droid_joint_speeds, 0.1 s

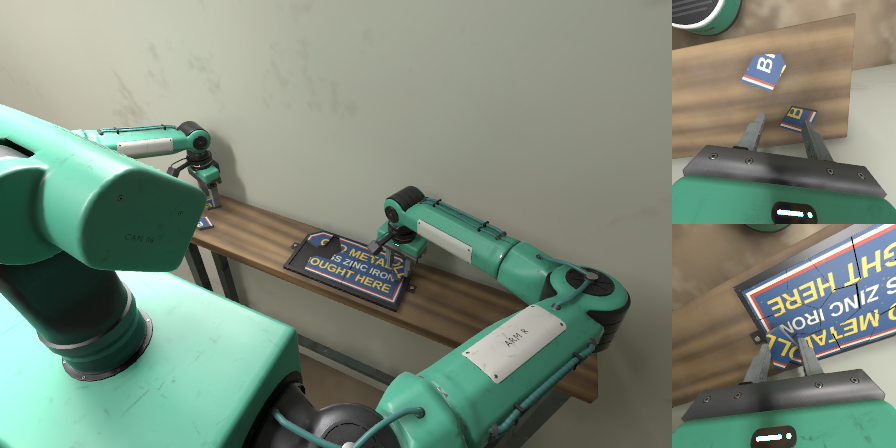R joints 88 35 -99 96 83 -80 76, 616 -157 52, 7 -3 -100, 24 97 -1, 41. L joints 93 59 -107 83 94 -76 4, 632 457 51, -1 -1 -100, 34 94 -1, 55. Torso joints 634. Base. Camera -25 -283 780, 67 32 -68, 43 -90 0

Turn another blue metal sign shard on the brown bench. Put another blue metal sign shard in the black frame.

[-0.13, -0.59, 0.13, -0.35, -0.06, -0.01, -0.86, 0.68, -0.11, 0.00, -0.01, -0.22, 0.00, 0.13, -0.61, 0.50, 0.020, 0.000, 0.000, 0.00]
